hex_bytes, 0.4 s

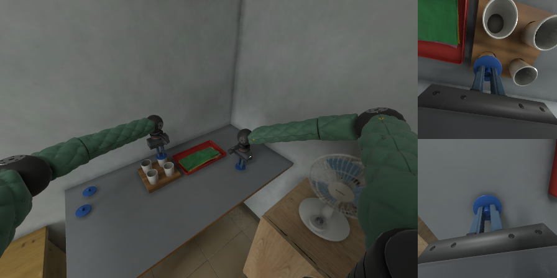R 195 720 730, -1 100 0, -58 0 81, 14. L -280 642 738, 0 100 0, -81 0 -58, 14. Base. Camera 743, 0 58 81, 100 0 0

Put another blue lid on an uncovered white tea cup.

8027FC7FB800800800E8C80680581B800800800EA6800800800
